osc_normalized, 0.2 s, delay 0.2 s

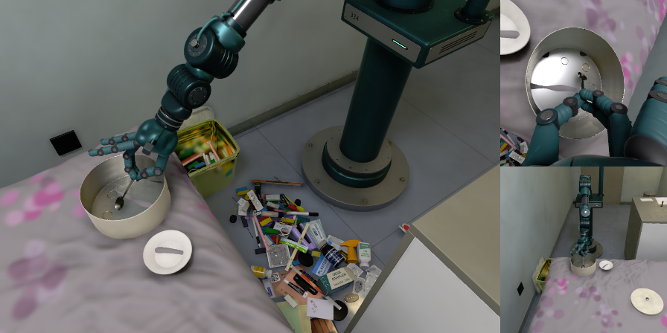R 920 59 653, 66 -1 -75, 55 -67 49, 0, tips 0 -7 143, 35 103 129, 12 1 142, -12 2 142, -35 103 129. Camera 997 676 1346, -35 -54 -77, -84 54 0

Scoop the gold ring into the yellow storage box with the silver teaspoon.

[0.043, 0.000, -0.013, 0.000, -0.023, 0.003, 1.00, 0.000, -0.038, 0.017, 0.000, 0.000, 0.000, 0.000, 0.036, 0.021, 0.000, 0.000, 0.000, 0.000, 0.000, 0.000]
